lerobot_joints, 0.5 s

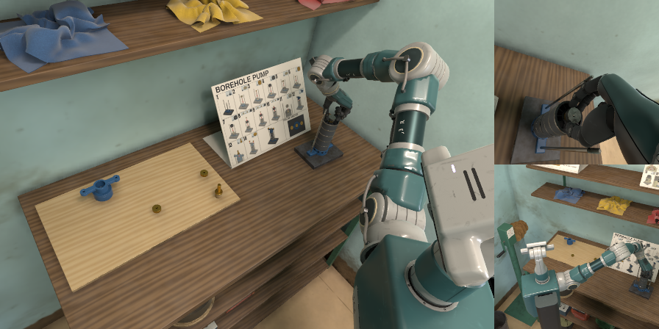R joints 10 125 -62 81 -75 75 -55, 126 -729 187, 0 0 -100, -93 -38 0, 23, tips 13 28 124, 24 66 125, 6 66 124, -10 40 63, -21 39 57. Torso joints 767. Base. Camera 340 260 886, 4 -69 -72, -98 -18 12
{"j1.pos": 9.8, "j2.pos": 124.6, "j3.pos": -62.1, "j4.pos": 80.8, "j5.pos": -75.1, "j6.pos": 74.6, "j7.pos": -55.0, "grip.pos": 24, "thumb_x.pos": 13.4, "thumb_y.pos": 27.9, "thumb_z.pos": 123.5, "index_x.pos": 23.7, "index_y.pos": 65.7, "index_z.pos": 124.7, "middle_x.pos": 6.3, "middle_y.pos": 65.9, "middle_z.pos": 124.5, "ring_x.pos": -9.9, "ring_y.pos": 39.6, "ring_z.pos": 63.0, "little_x.pos": -21.3, "little_y.pos": 39.0, "little_z.pos": 56.5, "t1.pos": 767.0, "forward.pos": 0.0, "left.pos": 0.0, "turn_left.pos": 0.0}

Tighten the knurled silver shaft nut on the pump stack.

{"j1.pos": 6.0, "j2.pos": 120.5, "j3.pos": -58.5, "j4.pos": 72.0, "j5.pos": -68.8, "j6.pos": 83.7, "j7.pos": -47.6, "grip.pos": 5, "thumb_x.pos": 16.6, "thumb_y.pos": 43.4, "thumb_z.pos": 119.5, "index_x.pos": 22.8, "index_y.pos": 58.7, "index_z.pos": 122.8, "middle_x.pos": 6.3, "middle_y.pos": 59.4, "middle_z.pos": 122.3, "ring_x.pos": -9.9, "ring_y.pos": 40.3, "ring_z.pos": 63.4, "little_x.pos": -20.5, "little_y.pos": 39.0, "little_z.pos": 56.2, "t1.pos": 766.9, "forward.pos": 0.0, "left.pos": -0.1, "turn_left.pos": 0.0}
